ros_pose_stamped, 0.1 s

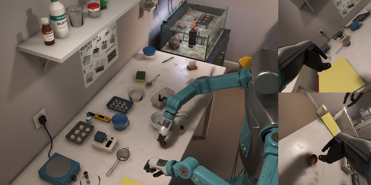R 572 13 64, 16 -6 -99, 33 94 0, 6, tips 15 31 125, 16 62 125, 6 44 74. L 600 324 196, 30 -11 -95, -89 33 -32, 9, tips 15 -30 124, 15 -64 125, 7 -44 74. Base. Camera 530 1102 1288, 12 -77 -63, -99 -14 -2
right_pose: {position: {x: 0.5724, y: 0.0128, z: 0.0642}, orientation: {x: 0.166, y: 0.982, z: -0.015, w: 0.085}}
right_gripper: {position: 0.0065}
right_thumb: {thumb_x: 0.0151, thumb_y: 0.0313, thumb_z: 0.1246}
right_index: {index_x: 0.0157, index_y: 0.0619, index_z: 0.1253}
right_middle: {middle_x: 0.0063, middle_y: 0.0436, middle_z: 0.0740}
left_pose: {position: {x: 0.5995, y: 0.3241, z: 0.1964}, orientation: {x: -0.565, y: 0.809, z: -0.133, w: 0.093}}
left_gripper: {position: 0.0090}
left_thumb: {thumb_x: 0.0153, thumb_y: -0.0298, thumb_z: 0.1242}
left_index: {index_x: 0.0153, index_y: -0.0637, index_z: 0.1254}
left_middle: {middle_x: 0.0066, middle_y: -0.0440, middle_z: 0.0743}
base: {forward: 0.0000, left: 0.0000, turn_left: 0.000}

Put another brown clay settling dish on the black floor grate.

right_pose: {position: {x: 0.5726, y: 0.0118, z: 0.0422}, orientation: {x: 0.165, y: 0.982, z: -0.014, w: 0.086}}
right_gripper: {position: 0.0062}
right_thumb: {thumb_x: 0.0147, thumb_y: 0.0321, thumb_z: 0.1245}
right_index: {index_x: 0.0155, index_y: 0.0628, index_z: 0.1254}
right_middle: {middle_x: 0.0063, middle_y: 0.0435, middle_z: 0.0740}
left_pose: {position: {x: 0.5995, y: 0.3241, z: 0.1966}, orientation: {x: -0.565, y: 0.809, z: -0.133, w: 0.093}}
left_gripper: {position: 0.0088}
left_thumb: {thumb_x: 0.0153, thumb_y: -0.0296, thumb_z: 0.1243}
left_index: {index_x: 0.0153, index_y: -0.0639, index_z: 0.1253}
left_middle: {middle_x: 0.0065, middle_y: -0.0439, middle_z: 0.0742}
